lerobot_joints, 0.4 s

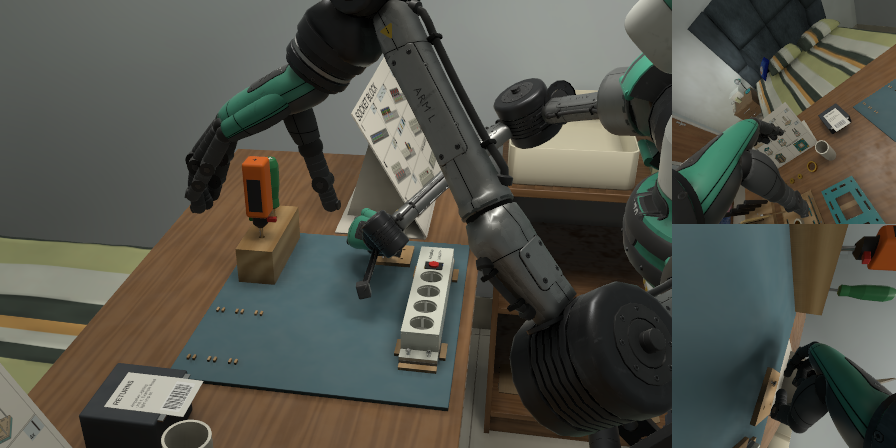R joints 72 44 -100 85 23 -101 61, 494 -388 32, -35 -73 -59, 90 -43 0, 10, tips 18 29 107, 18 65 108, 7 43 74, -10 40 66, -21 40 59. L joints 93 57 -43 98 72 -105 31, 497 299 462, 0 -1 -100, -100 0 0, 96, tips 15 12 123, 21 -106 124, 4 -106 125, -13 -107 122, -28 -104 102. Torso joints 300. Base. Camera 287 948 775, 20 -87 -45, -98 -20 -3
{"right_j1.pos": 72.3, "right_j2.pos": 43.5, "right_j3.pos": -100.4, "right_j4.pos": 85.3, "right_j5.pos": 23.4, "right_j6.pos": -100.6, "right_j7.pos": 61.1, "right_grip.pos": 10, "right_thumb_x.pos": 17.9, "right_thumb_y.pos": 29.2, "right_thumb_z.pos": 106.5, "right_index_x.pos": 18.0, "right_index_y.pos": 64.5, "right_index_z.pos": 108.0, "right_middle_x.pos": 6.7, "right_middle_y.pos": 43.1, "right_middle_z.pos": 73.6, "right_ring_x.pos": -10.2, "right_ring_y.pos": 40.2, "right_ring_z.pos": 65.7, "right_little_x.pos": -21.4, "right_little_y.pos": 40.0, "right_little_z.pos": 58.6, "left_j1.pos": 93.2, "left_j2.pos": 56.6, "left_j3.pos": -43.4, "left_j4.pos": 98.2, "left_j5.pos": 71.7, "left_j6.pos": -105.2, "left_j7.pos": 31.0, "left_grip.pos": 100, "left_thumb_x.pos": 15.1, "left_thumb_y.pos": 12.0, "left_thumb_z.pos": 123.1, "left_index_x.pos": 21.1, "left_index_y.pos": -105.7, "left_index_z.pos": 124.2, "left_middle_x.pos": 4.0, "left_middle_y.pos": -106.2, "left_middle_z.pos": 125.3, "left_ring_x.pos": -12.5, "left_ring_y.pos": -106.9, "left_ring_z.pos": 121.6, "left_little_x.pos": -28.1, "left_little_y.pos": -104.4, "left_little_z.pos": 102.2, "t1.pos": 299.8, "forward.pos": 0.0, "left.pos": 0.0, "turn_left.pos": 0.0}

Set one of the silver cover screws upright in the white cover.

{"right_j1.pos": 72.2, "right_j2.pos": 52.7, "right_j3.pos": -96.5, "right_j4.pos": 95.1, "right_j5.pos": 24.7, "right_j6.pos": -91.9, "right_j7.pos": 64.0, "right_grip.pos": 10, "right_thumb_x.pos": 17.9, "right_thumb_y.pos": 28.8, "right_thumb_z.pos": 106.6, "right_index_x.pos": 18.0, "right_index_y.pos": 64.6, "right_index_z.pos": 108.1, "right_middle_x.pos": 6.7, "right_middle_y.pos": 43.1, "right_middle_z.pos": 73.7, "right_ring_x.pos": -10.3, "right_ring_y.pos": 40.7, "right_ring_z.pos": 65.0, "right_little_x.pos": -21.5, "right_little_y.pos": 39.0, "right_little_z.pos": 59.6, "left_j1.pos": 93.2, "left_j2.pos": 56.6, "left_j3.pos": -43.4, "left_j4.pos": 98.1, "left_j5.pos": 71.7, "left_j6.pos": -105.2, "left_j7.pos": 31.0, "left_grip.pos": 100, "left_thumb_x.pos": 15.1, "left_thumb_y.pos": 12.0, "left_thumb_z.pos": 123.1, "left_index_x.pos": 21.1, "left_index_y.pos": -105.7, "left_index_z.pos": 124.2, "left_middle_x.pos": 4.0, "left_middle_y.pos": -106.2, "left_middle_z.pos": 125.3, "left_ring_x.pos": -12.5, "left_ring_y.pos": -106.9, "left_ring_z.pos": 121.6, "left_little_x.pos": -28.1, "left_little_y.pos": -104.4, "left_little_z.pos": 102.2, "t1.pos": 299.8, "forward.pos": 0.0, "left.pos": 0.1, "turn_left.pos": 0.0}
